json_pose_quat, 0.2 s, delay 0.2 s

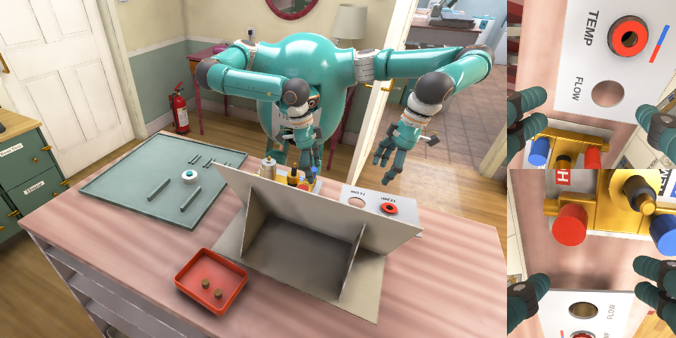R 508 94 976, 6 31 -95, -100 3 -5, 66, tips 0 -42 146, 12 40 147, -12 42 147. L 504 282 1011, 4 -18 -98, 100 5 4, 70, tips 0 44 145, 12 -43 147, -12 -43 147. Base. Camera 1174 78 1460, -78 -19 -60, -24 97 1
{"right": {"position": [0.508, 0.094, 0.976], "rotation": [0.132, -0.689, 0.707, 0.091], "gripper": 0.066, "thumb": [0.000, -0.042, 0.146], "index": [0.012, 0.040, 0.147], "middle": [-0.012, 0.042, 0.147]}, "left": {"position": [0.504, 0.282, 1.011], "rotation": [0.080, 0.686, 0.721, -0.051], "gripper": 0.070, "thumb": [0.000, 0.044, 0.145], "index": [0.012, -0.043, 0.147], "middle": [-0.012, -0.043, 0.147]}, "base": [0.000, 0.000, 0.000]}

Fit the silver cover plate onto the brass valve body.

{"right": {"position": [0.526, 0.148, 0.930], "rotation": [0.157, -0.702, 0.687, 0.103], "gripper": 0.070, "thumb": [0.000, -0.044, 0.146], "index": [0.012, 0.043, 0.147], "middle": [-0.012, 0.043, 0.147]}, "left": {"position": [0.540, 0.374, 0.978], "rotation": [0.109, 0.750, 0.648, -0.081], "index": [0.012, -0.042, 0.147]}}
